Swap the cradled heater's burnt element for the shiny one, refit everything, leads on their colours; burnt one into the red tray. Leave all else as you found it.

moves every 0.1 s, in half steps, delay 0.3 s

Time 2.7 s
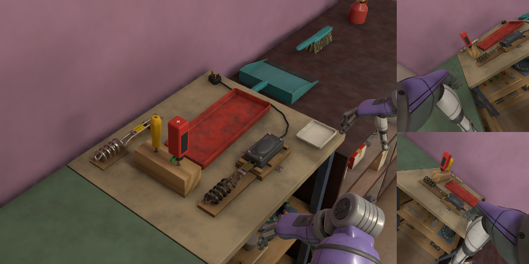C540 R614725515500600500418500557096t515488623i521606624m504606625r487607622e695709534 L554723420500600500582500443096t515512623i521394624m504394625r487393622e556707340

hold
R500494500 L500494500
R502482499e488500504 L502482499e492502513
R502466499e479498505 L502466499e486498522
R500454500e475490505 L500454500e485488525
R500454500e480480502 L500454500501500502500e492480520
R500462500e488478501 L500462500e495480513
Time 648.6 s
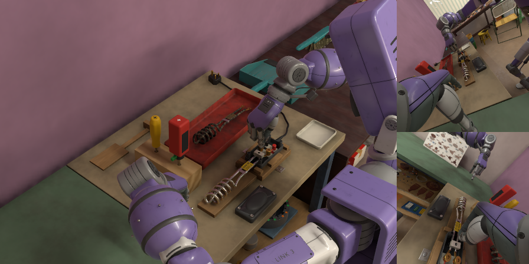C540 R550745531500600500423500436000t512542624i517550625m506545563r490543556e637707569 L491736457500600501451500413066t515508624i516398625m506457574r490460566e514698376

Rt501490502i499515504m500495512
Rt500472503i500532503m499507539r500499503
Rt501454501i504544501m499534557r500498506
Rt501460498i505537497m500558548r500497507
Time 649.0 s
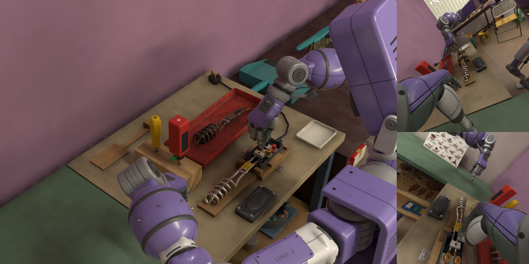C540 R550745531500600500424500435000t513541624i518552626m506545563r490543556e637707569 L491736457500600501451500413066t515508624i516398625m506457574r490460566e514698376

Rt501473496i506522496m501550524r500499507
Rt501486496i503513496
Rt500493498i502509497m501515500
Rm500510500
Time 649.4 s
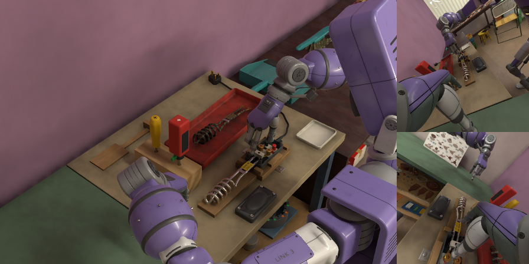C540 R550745531500600500424500435067t514501626i521594628m505571621r490540562e637707569 L491736457500600501451500413066t515508624i516398625m506457574r490460566e514698376

Rt500499500m500507500
Rt500504501i500502500m500500499
R499500496500494500500t500511502i500496500m500493500
R498500487500482500500t500511501i500490500m500488500
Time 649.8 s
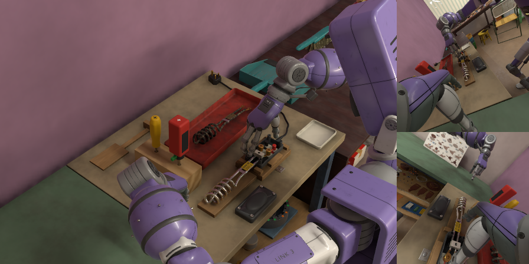C540 R550745531500600500424500435096t515487623i524602625m506604625r490540566e637707569 L491736457500600501451500413066t515508624i516398625m506457574r490460566e514698376

R497500475500466500500t500507500i500495500m500489500
R494500467500454500500t500504500i500496500m500495500e461500496
R493502459500446500500t500503500
R493502454500440500500t500511501i500494500m500496500r500500498
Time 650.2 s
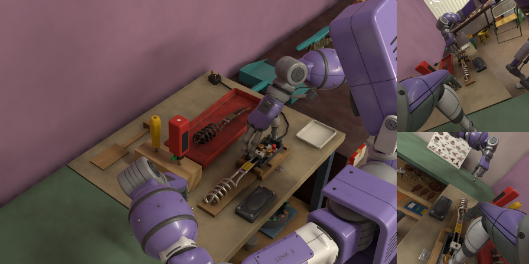C540 R550745529500600500428500431087t515496625i523598626m506599625r490540566e635707569 L491736457500600501451500413066t515508624i516398625m506457574r490460566e514698376

R491500452500434500500t500502500i500501500m500499500r500499500
R491500452500434500500t500509500i500497500m500494500r500500499
R493500451500434500500t500496500i500501500m500501500r500500501
R493502451500434500500t500496500e428494470
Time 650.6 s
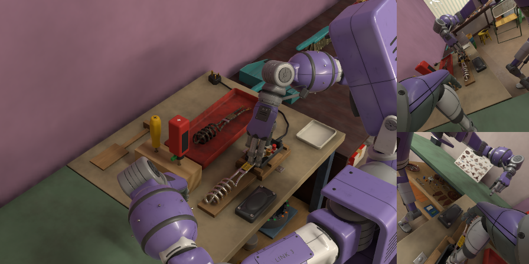C540 R549745521500600500460500408076t515502625i523593626m506593625r490540566e624709567 L491736457500600501451500413066t515508624i516398625m506457574r490460566e514698376

R493502451500434500500
R493500451500436500500
R493500451500436500500
R493500451500434500500e432490450
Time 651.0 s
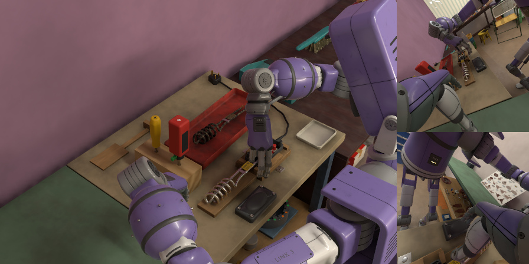C540 R548745510500600500510500400073t515504625i523592626m506591625r490540566e608709561 L491736457500600500451500413066t515508624i516398625m506457574r490460566e514698376

R494508456500438500500e438476453
R494520460500446500500e452476458
R496532473500464500500e467484469
R498544489501484502500e489498488
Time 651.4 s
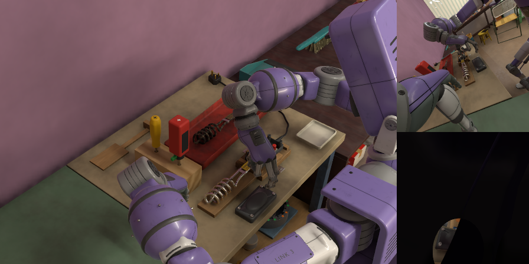C540 R546745500500600500556500417076t515501625i524592626m506592625r490540566e593708551 L491736457500600500451500413066t515508624i516398625m506457574r490460566e514698376

R499538498
hold
R500502500
hold
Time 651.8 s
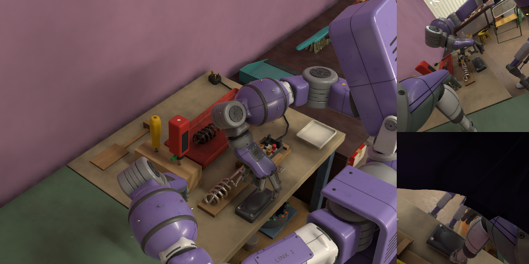C540 R545752494500600500577500436076t515501625i524592626m506592625r490540566e586705544 L491736457500600501451500413066t515508624i516398625m506457574r490460566e514698376

hold
R498514501
R498536501
R497550499497500499500
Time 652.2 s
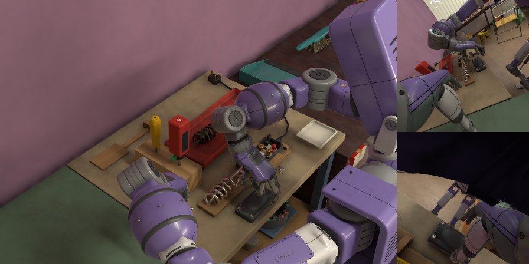C540 R545754494500600501577500436076t515501625i523592626m506592625r490540566e586706544 L491736457500600501451500413066t515508624i516398625m506457574r490460566e514698376

R497552499
R500540500500500500500
hold
R500502500
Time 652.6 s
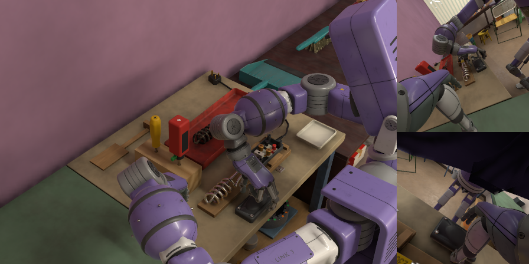C540 R545762494500600499577499436076t515501625i523592626m506592625r490540566e586710543 L491736457500600501451500413066t515508624i516398625m506457574r490460566e514698376

hold
Rt500499500i500501500m500499500
Rt500503500i500496500m500495500
Ri500496500
Rm500495500
Rt500503500i500496500m500495500
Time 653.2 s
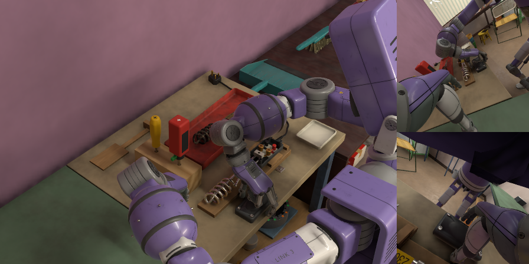C540 R545765494500600500577500436076t515501625i524593626m506592625r490540566e586713543 L491736457500600501451500413066t515508624i516398625m506457574r490460566e514698376

Rt500503500m500495500
Rt500503500i500496500m500495500
Rt500503500i500496500m500495500
Rt500503500i500496500m500495500
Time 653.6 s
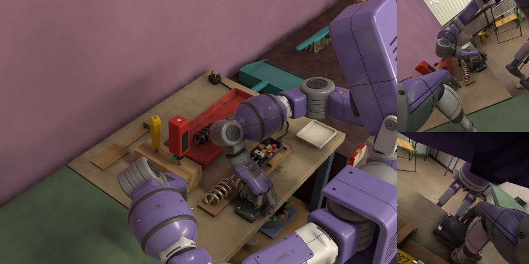C540 R545765494500600500577500436068t515504625i523588626m506586625r490540566e586713543 L491736457500600501451500413066t515508624i516398625m506457574r490460566e514698376

Rt500504500i500496500m500495500
Rt500499500i500495500m501500500
Rm500501500
Ri500495500
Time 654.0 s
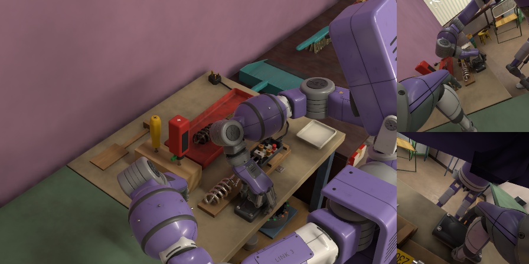C540 R545765494500600500577500436059t515507625i523583626m506581625r490540566e586713543 L491736457500600501451500413066t515508624i516398625m506457574r490460566e514698376

Rt500506500i500499500m500497500
Rt501515499i500496499m500493498r500500497
Rt501523498i499492499m500489498
Rt501522497i499490498r500500497
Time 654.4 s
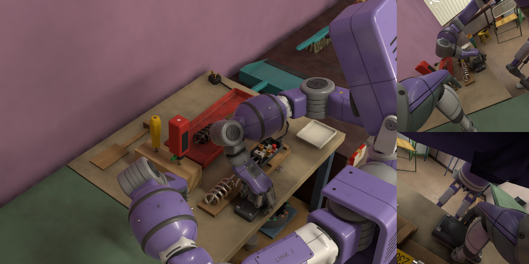C540 R545765494500600500577500436059t515506625i524579626m506581625r490540566e586713543 L491736457500600501451500413066t515508624i516398625m506457574r490460566e514698376

Rt501523497i499488498m500487497r500500497
R500500500i499487498
Rr500500497
Rr500501497
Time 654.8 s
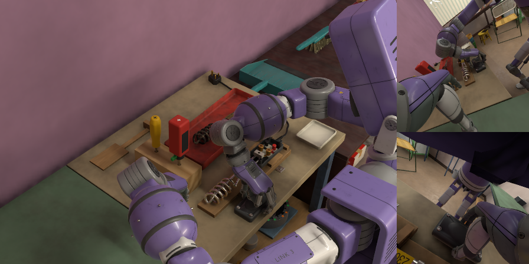C540 R545765494500600500577500436055t515509624i523579625m506579625r490540563e586713543 L491736457500600501451500413066t515508624i516398625m506457574r490460566e514698376

hold
Rr500501497
hold
hold
Rr500501499
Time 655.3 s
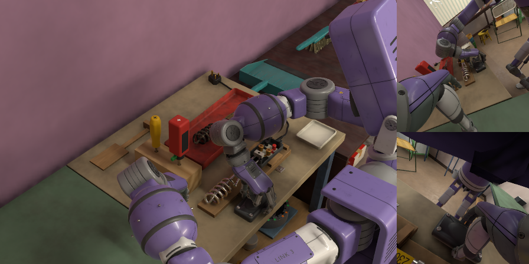C540 R545766494500600500577500436054t515509624i524579625m507579625r490541559e586713543 L491736457500600501451500413066t515508624i516398625m506457574r490460566e514698376

hold
R500498500
R500496500
R500490500
R500486500e499486503
R500480500
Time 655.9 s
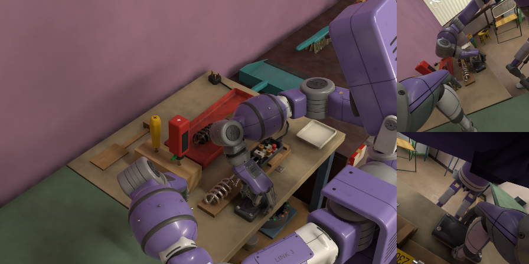C540 R545765494500600500577500436054t515509624i524579625m507579625r490543556e586713543 L491736457500600501451500413066t515508624i516398625m506457574r490460566e514698376

R500476500
R500468500
R500458500
R502444506
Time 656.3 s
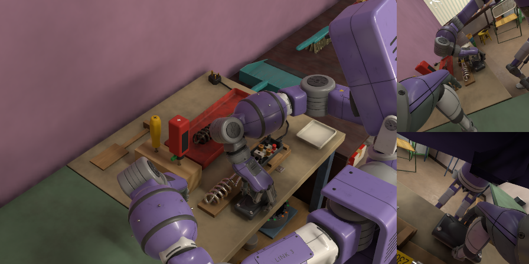C540 R545763494500600500577500436054t515509624i524579625m507579625r490543556e586711543 L491736457500600501451500413066t515508624i516398625m506457574r490460566e514698376

R503432515e505460511
R508442540 L508500512500498500500
R515470567e529466531 L520500530500496500500
R520488586e541470538 L535502554500492500500
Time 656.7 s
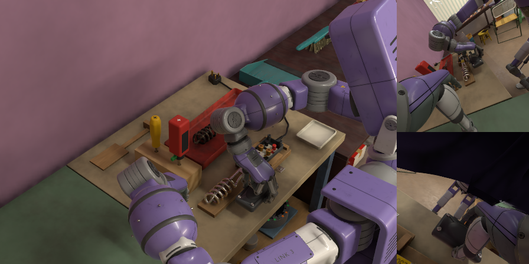C540 R545754494500600499577500436054t515509624i524579625m507579625r490543556e586707544 L491736457500600501451500413066t515508624i516398625m506457574r490460566e514698376

R521494590e541480535 L546504573500490500500
R521496590e542478532 L557506590500488500500
R520496588e538474527 L563506598500486500500
R520494588e536478524 L566504603500484500500
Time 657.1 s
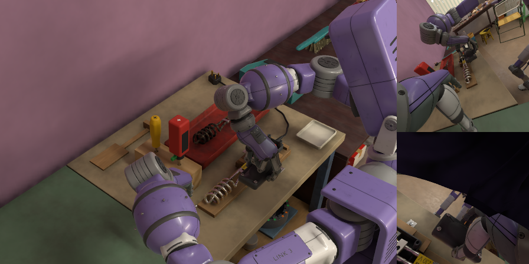C540 R548745507500600499577500436054t515509624i524579625m507579625r490543556e592699550 L495736463500600500454500411066t515508624i516398625m506457574r490460566e513698378

R520496588e532474519 L568504606502484499500
R518496575e526476513 L564502599503486501500
R514496559e518484509 L558502591503486501500
R508500536e511492505 L549504575500488500500
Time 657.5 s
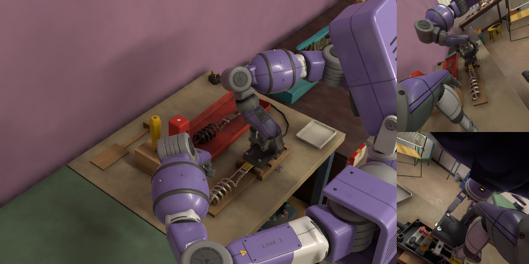C540 R552744527500600499577499436054t515509624i524579625m507579625r490543556e600694557 L507737484500600500463499407066t515508624i516398625m506457574r490460566e506699391

R502498513e503494501 L536502555500492500500
Re502494499 L523502533502494499500
L509500513
hold
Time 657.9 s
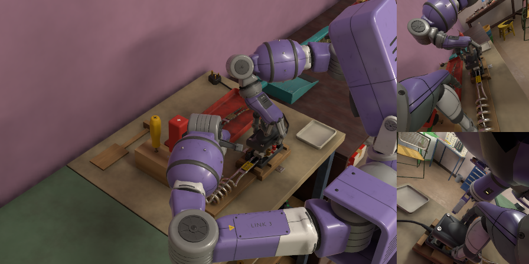C540 R555744540500600499577499436054t515509624i524579625m507579625r490543556e604691559 L520738504500600500472500404066t515508624i516398625m506457574r490460566e501699409

hold
R500502500
R501516497503500501500
R501530497504498502500
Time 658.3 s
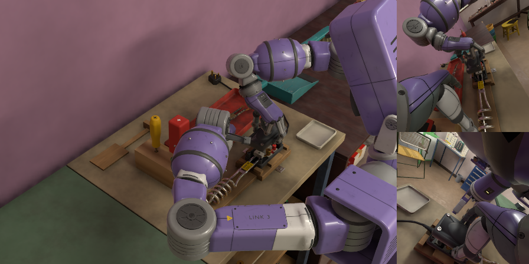C540 R555744540500600499577499436054t515509624i524579625m507579625r490543556e604690559 L523738509500600500475500403066t515508624i516398625m506457574r490460566e501698413

R501534497
R501532497
R498520501
R498510501
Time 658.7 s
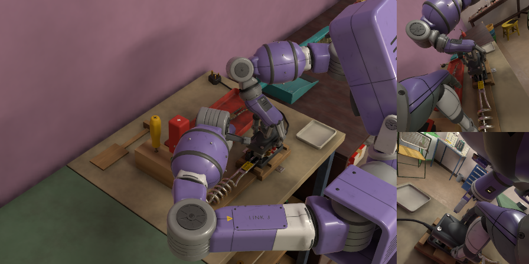C540 R555747540500600501577501436054t515509624i524579625m507579625r490543556e604692559 L522738509500600501475501403066t515508624i516398625m506457574r490460566e501698413

R499504498
hold
R501500497
R503502498
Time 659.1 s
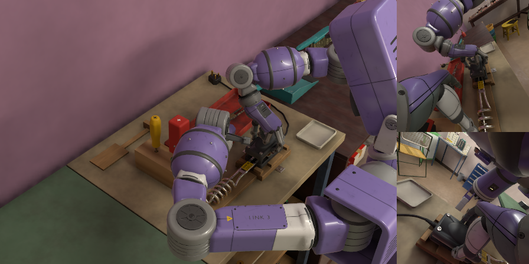C540 R554752540499600501577501437054t515509624i524579625m507579625r490543556e604694559 L522738509500600501475501403066t515508624i516398625m506457574r490460566e501698413

Rt502523497i499489498r500501499
R502502503
hold
R499500503
